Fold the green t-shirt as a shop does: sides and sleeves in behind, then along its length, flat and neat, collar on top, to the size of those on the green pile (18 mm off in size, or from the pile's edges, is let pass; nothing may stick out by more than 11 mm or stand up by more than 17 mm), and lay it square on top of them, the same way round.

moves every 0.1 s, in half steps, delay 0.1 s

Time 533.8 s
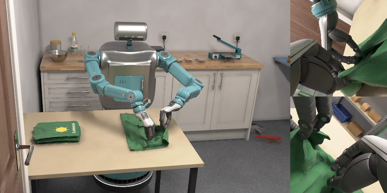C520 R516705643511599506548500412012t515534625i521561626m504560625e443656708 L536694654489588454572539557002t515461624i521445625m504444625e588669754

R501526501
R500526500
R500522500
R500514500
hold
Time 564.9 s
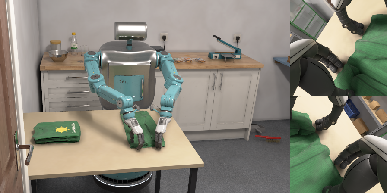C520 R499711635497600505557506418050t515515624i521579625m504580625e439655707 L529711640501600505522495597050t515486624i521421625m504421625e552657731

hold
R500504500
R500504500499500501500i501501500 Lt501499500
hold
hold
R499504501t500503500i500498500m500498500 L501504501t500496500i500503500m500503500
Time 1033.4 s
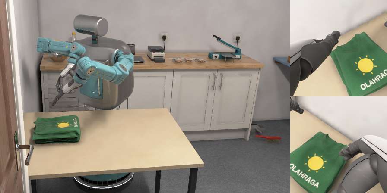C520 R407657685536590473411525463096t515488623i521606624m504606625e355613751 L419657641514592536596478519029t558398575i526360601m504348603e470631682

Li500497496
hold
Lt501500499
hold
Lt499500500
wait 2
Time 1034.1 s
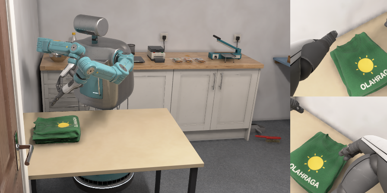C520 R407657685536590473411525463096t515488623i521606624m504606625e355613751 L419657641514592536596478519028t555396575i526359600m504347602e470631682

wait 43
L506508503498500504500
L508516506497498506500
L512520508495498507500
L512522508495498510500
L514524509495498510500
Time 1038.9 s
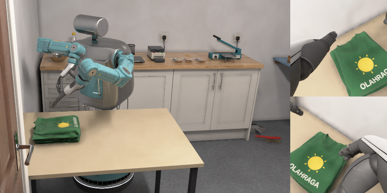C520 R407657685536589473411525463096t515488623i521606624m504606625e355613751 L421660642510593534596482520028t555396575i526359600m504347602e479638682

L514526509494498511500
L514530509494498511500
L515532510494498511500
L515534510492498512500
L514536509494498514500i501497496
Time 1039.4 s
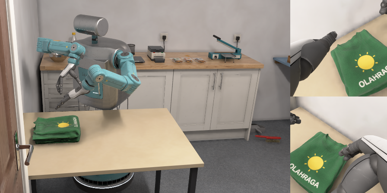C520 R407657685536589473411525463096t515488623i521606624m504606625e355614751 L424667644500596529597493523029t555396575i526359600m504347602e491648684

L514538509494498514500
L514540509492498515500
L514540509491498514500
L512540508491498514500e550522525
L510540507492496515500
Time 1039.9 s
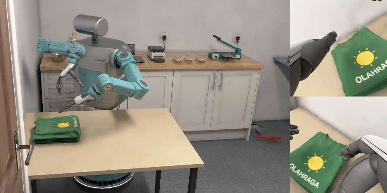C520 R407657685536589473411525463096t515488623i521606624m504606625e355614751 L427677646488597522597507525029t555396575i527359600m504347602e504656690

L510542507492496515500
L507542507491498517500
L504542504491498517500
L503542503492498515500
L503540503491498514500
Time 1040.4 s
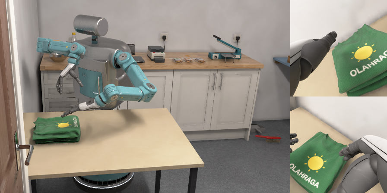C520 R407657685536589473411525463096t515488623i521606624m504606625e355614751 L429688648473595514594523526029t555396575i527359600m504347602e513662696

L503540503491496514500
L501538504491496514500
L500536503492498515500
L500536503492498512500
L500534503494498511500
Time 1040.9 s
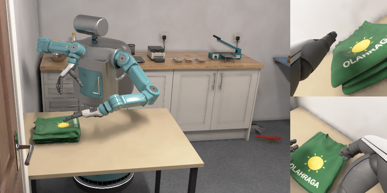C520 R407657685536589473411525463096t515488623i521606624m504606625e355614751 L428698648461592506589536526029t555396575i527359600m504347602e517668702

L499530501494498511500
L499528501494500511500
L499526501494498511500
L499524501495498510500
L497520500495498507500
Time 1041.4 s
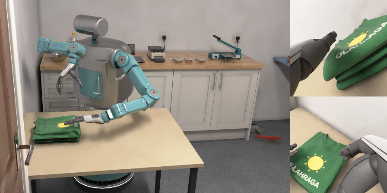C520 R407657685536589473411525463096t515488623i521606624m504606625e355614751 L428705648452588500585547526029t555396575i527359600m504347602e517674707

L499512499
hold
hold
hold
hold
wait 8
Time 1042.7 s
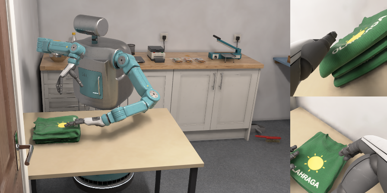C520 R407657685536590473411525463096t515488623i521606624m504606625e355614751 L428707648450587499584549525029t555396575i527358599m504347602e517676707

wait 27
L500502500
L500506500
L500508500
L500510500
L500510500
L500510500
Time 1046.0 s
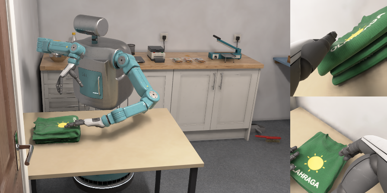C520 R407657685536590473411525463096t515488623i521606624m504606625e355614751 L428709648450587499584549525029t555396575i527358599m504347602e516677708

L500510500
L500512500
L500514500
L499514501
L499512501
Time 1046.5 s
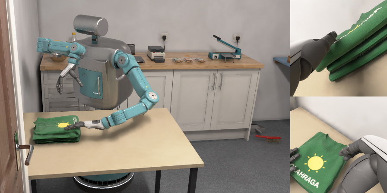C520 R407657685536590473411525463096t515488623i521606624m504606625e355614751 L427712648450587499584549525029t555396575i527358599m504347602e515678708

L500512500
L500512500
L500510500i500497497
L500508500
L500506500i500498497
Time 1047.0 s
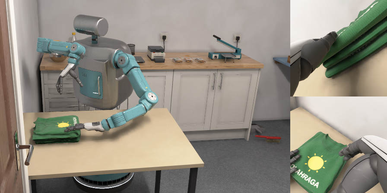C520 R407657685536590473411525463096t515488623i521606624m504606625e355614751 L427715648450587499584549525030t555396575i527356597m504347602e514679709

L500504500
Li500501501
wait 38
L499502501
L500502503
L498502504
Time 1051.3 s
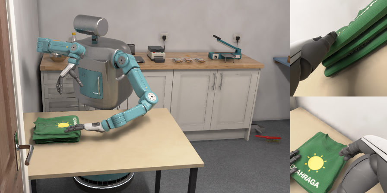C520 R407657685536590473411525463096t515488623i521606624m504606625e355614751 L427715648450587499584549525030t555396575i527356597m504346602e514680709

L500500503
L500500503
L500500503
L498502504m501500500
L498502504
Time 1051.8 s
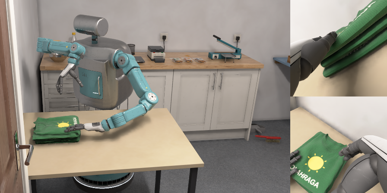C520 R407657685536590473411525463096t515488623i521606624m504606625e355614751 L427716649450587499584549525030t555396575i527356597m504346602e515680710

hold
L500500503
Lm500501501
hold
hold
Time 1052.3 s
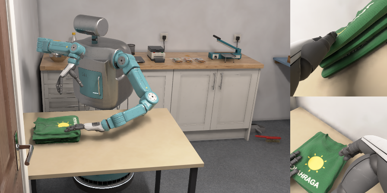C520 R407657685536590473411525463096t515488623i521606624m504606625e355614751 L427716650450587499584549525030t555396575i527356597m504347602e515680710

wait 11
Lm500499500
hold
hold
hold
Lm500501501
hold
Lm500500499
Lm500501500
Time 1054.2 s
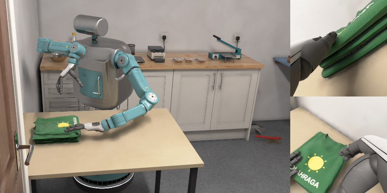C520 R407657685536590473411525463096t515488623i521606624m504606625e355614751 L427716650450587499584549525030t555396575i527356597m504346602e515680710

hold
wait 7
Lm500499500
hold
Lm500500501
Lm500501501
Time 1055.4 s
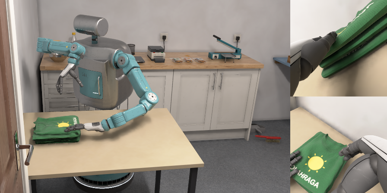C520 R407657685536590473411525463096t515488623i521606624m504606625e355614751 L427716650450587499584549525030t555396575i527356597m504346601e515680710

hold
Lm500499498
Lm500499498
Lm500497496
Lm500497495
Lm500497494
L500500500m500498495
L500496500m500498495
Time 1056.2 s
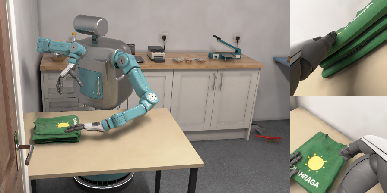C520 R407657685536590473411525463096t515488623i521606624m504606625e355614751 L427716650450587499584549525030t555396575i527356597m504347603e515680710

L500490500m500498495
L500484500m500500501
L500482500m500502504
L500482500m500502504e509486495
L500482500
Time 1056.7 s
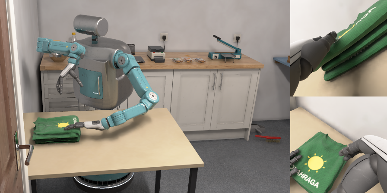C520 R407657685536590473411525463096t515488623i521606624m504606625e355614751 L427713650450587499584549525030t555396575i527356597m504346601e516678709

L500482500
L501482501
L501482501
L500484500
L500486500
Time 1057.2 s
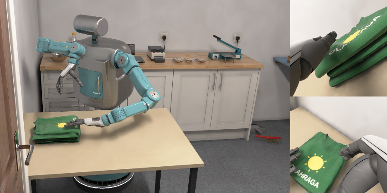C520 R407657685536590473411525463096t515488623i521606624m504606625e355614751 L427708650450587499584549525030t555396575i527356597m504346602e518675708

L500492500
hold
hold
L500500500
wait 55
L498498507
L497496514
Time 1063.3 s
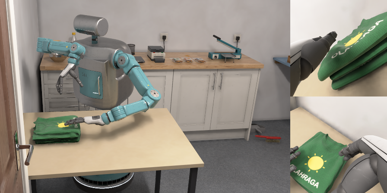C520 R407657685536590473411525463096t515488623i521606624m504606625e355614751 L427706650450587499584549525030t555396575i527356597m504346602e519675708

L495496521
L495496524
L495496527
L493496528
L492496532497502500500
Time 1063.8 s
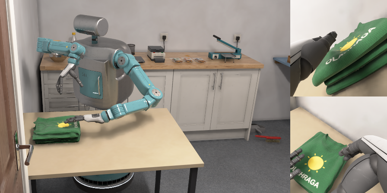C520 R407657685536590473411525463096t515488623i521606624m504606625e355614751 L426705656450587499584549525030t555396575i527356597m504346602e522673710

L492496535
L492496535
L492498535
L490500536500500500500
L491500538
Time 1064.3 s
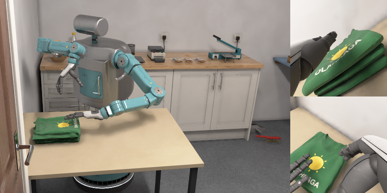C520 R407657685536590473411525463096t515488623i521606624m504606625e355614751 L424705665450587498584549524030t555396575i527356597m504346602e526671712

L491500538497500500500e515480502
L491502538
L492502535
L492504535
L492506532
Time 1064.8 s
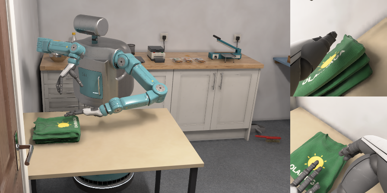C520 R407657685536590473411525463096t515488623i521606624m504606625e355614751 L422705674450587496584549523030t555396575i527356597m504346602e529667713

L493504531499500499500
L493504528
L493506525
L493506522
L495504518
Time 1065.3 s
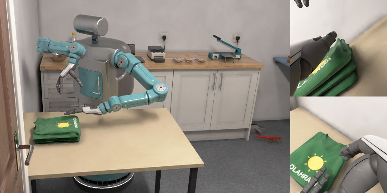C520 R407657685536590473411525463096t515488623i521606624m504606625e355614751 L420706682451587496584549523030t555396575i527356597m504346602e530667714

hold
hold
L500500500
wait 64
L500504500
L500506500
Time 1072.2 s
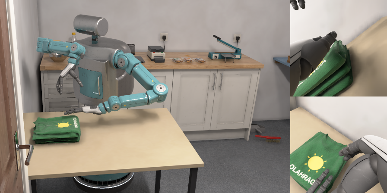C520 R407657685536590473411525463096t515488623i521606624m504606625e355614751 L419707684451587496584549523030t555396575i527356597m504346602e530668715

L500510500497500500500
L499512499
L499512499
L499512499
L500514500
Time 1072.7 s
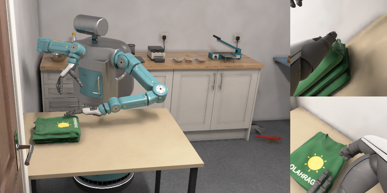C520 R407657685536590473411525463096t515488623i521606624m504606625e355614751 L419709683451587495584549523030t555396575i527356597m504346602e530669715

L499514499497500500500
L499516499
L499516499
L499514499499500499500
L500512497
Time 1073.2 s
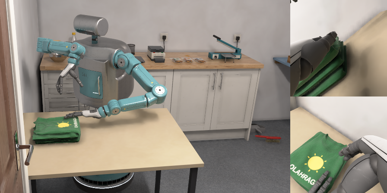C520 R407657685536590473411525463096t515488623i521606624m504606625e355614751 L419713683451587494584549522030t555396575i527356597m504346602e529671716

L501512499
L500512500497500500500
L500512500
L500510500
hold
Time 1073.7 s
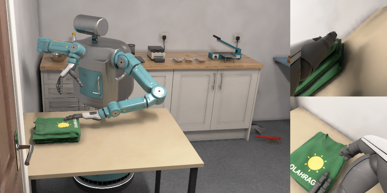C520 R407657685536590473411525463096t515488623i521606624m504606625e355614751 L419716683451587492585549521030t555396575i527356597m504346602e528672716

hold
hold
Lm500501500
hold
hold
hold
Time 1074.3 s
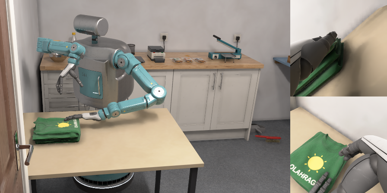C520 R407657685536590473411525463096t515488623i521606624m504606625e355614751 L419717683451587492584549521030t555396575i527356597m504347601e528672716

hold
hold
Lm500501501
hold
Lm500500502
hold
Li499501500
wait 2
Lm500501500
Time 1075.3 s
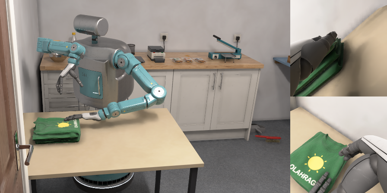C520 R407657685536590473411525463096t515488623i521606624m504606625e355614751 L419716683451587492584549521030t555396575i526357597m504346602e528672716

Lm500500499
Li501500501m500501500
hold
Lm500501501
hold
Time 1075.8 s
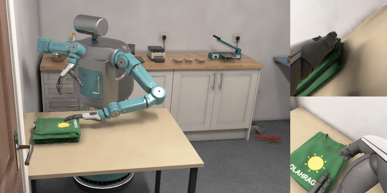C520 R407657685536590473411525463096t515488623i521606624m504606625e355614751 L419717683451587492585549521030t555396575i527357597m504347602e528672716

L499498499m500500501
L499492499
L500484500
L500478500
L497476500
L496476498i500500499m500500499
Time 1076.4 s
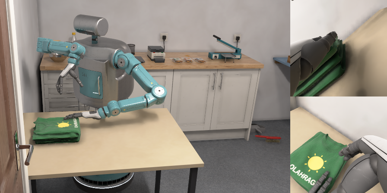C520 R407657685536590473411525463096t515488623i521606624m504606625e355614751 L419713683451587492585549521029t555396575i527357597m504347603e529671715

L496478498
L493482498
L490488498i500499500
L487492498
L486496497
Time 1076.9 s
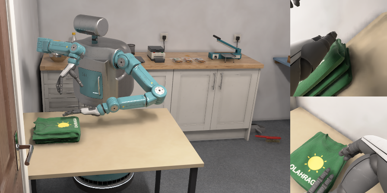C520 R407657685536590473411525463096t515488623i521606624m504606625e355614751 L417709682452587492585549521030t555396575i527356596m504347602e527672715

L482498495
L478498493
L475496493
L472498493
L470500495
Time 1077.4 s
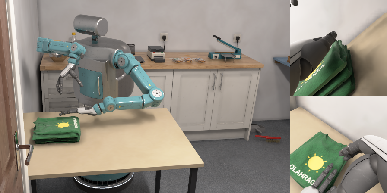C520 R407657685536590473411525463096t515488623i521606624m504606625e355614751 L412708681451587492585549521030t555396575i527356597m504347602e522677714

L472500493
L473500495
L475498493
L476500495
L482500495
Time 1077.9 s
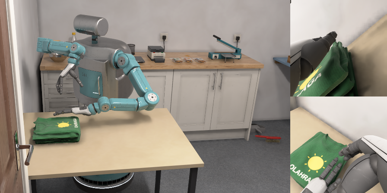C520 R407657685536590473411525463096t515488623i521606624m504606625e355614751 L404708679452587492585549521030t555396575i527356597m504347602e515682712

L490500498
hold
hold
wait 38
L500502500
L500506500
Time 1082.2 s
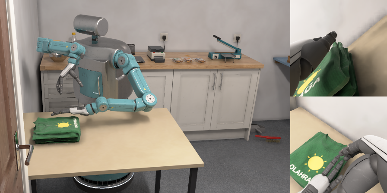C520 R407657685536590473411525463096t515488623i521606624m504606625e355614751 L403708679451587492585549521030t555396575i527356597m504347602e514683712

L500508500500500497500
L500510500
L499510499
L499512499500500497500
L500512500
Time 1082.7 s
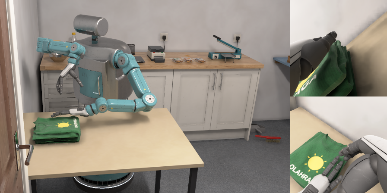C520 R407657685536590473411525463096t515488623i521606624m504606625e355614751 L403710679453588492585548521030t555396575i527356597m504347602e513683712

L500512500500500497500
L500512500
L499512499499500496500
L499512499
L499510499
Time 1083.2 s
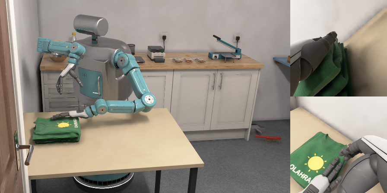C520 R407657685536590473411525463096t515488623i521606624m504606625e355614751 L402713679455589492587545521030t555396575i527356597m504347602e512684712

L500510500500500497500
L500510500
L500508500
L500506500
L500504500
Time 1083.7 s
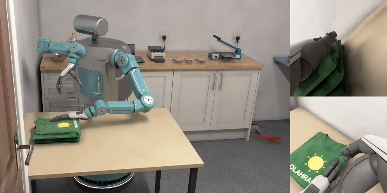C520 R407657685536590473411525463096t515488623i521606624m504606625e355614751 L402715679457590492587544521030t555396575i527356597m504347601e511684712

hold
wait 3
Li499501500
hold
hold
hold
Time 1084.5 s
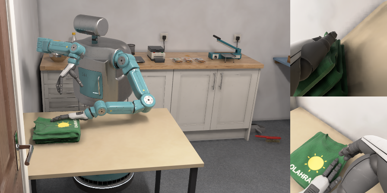C520 R407657685536590473411525463096t515488623i521606624m504606625e355614751 L402716679457590492587544521030t555396575i526357597m504347601e511685712

L500494500
L500484500500500497500
L499478499i501500500
L497476500
L497474500
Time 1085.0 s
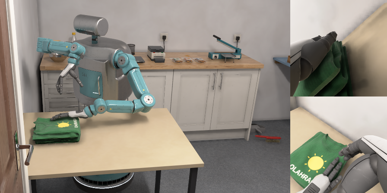C520 R407657685536590473411525463096t515488623i521606624m504606625e355614751 L402712679458590492588543521030t555396575i527357596m504347601e511684711

L497474500500500497500
L496478498
L493486498
L490490498500500497500
L487492498
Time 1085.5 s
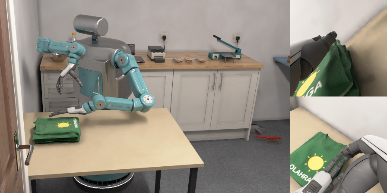C520 R407657685536590473411525463096t515488623i521606624m504606625e355614751 L401707678459591492589541521030t555396575i527357596m504347601e509683709

L483494497499500496500
L479494495
L476494495497500497500
L473496495497500497500
L472498496499500496500
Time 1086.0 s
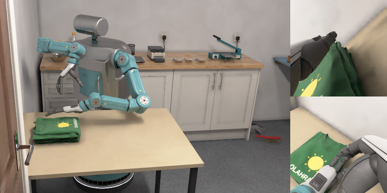C520 R407657685536590473411525463096t515488623i521606624m504606625e355614751 L395706677462592491590539520030t555396575i527357596m504347601e503685707

L470498495
L472498493500500497500
L473498495
L475500496499500499500
L479500498499500499500
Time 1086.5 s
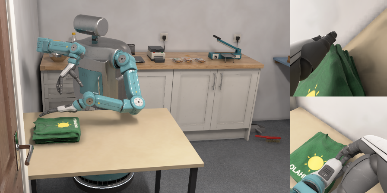C520 R407657685536590473411525463096t515488623i521606624m504606625e355614751 L388705676464593490591537520030t555396575i527357596m504347601e494686705

L489500497
L496498498
hold
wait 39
L500504500
L500508500
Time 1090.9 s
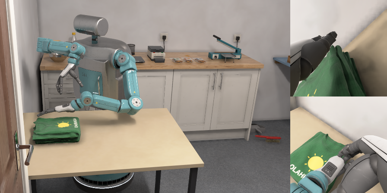C520 R407657685536590473411525463096t515488623i521606624m504606625e355614751 L387705676465593490591537520030t555396575i527357596m504347601e493686705

L499510499
L499510499
L499512499
L500512500
L500514500
